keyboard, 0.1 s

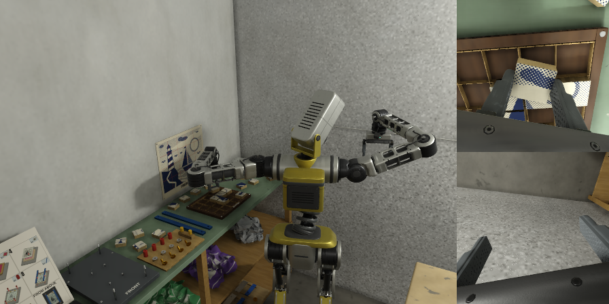R 716 684 1682, 0 100 0, -97 0 25, 110. L -133 859 1776, 0 100 0, 78 0 62, 45. Base. Camera 920, -2 35 94, 100 6 0

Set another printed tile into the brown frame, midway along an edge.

L> a7 f2 s6 q4 x10
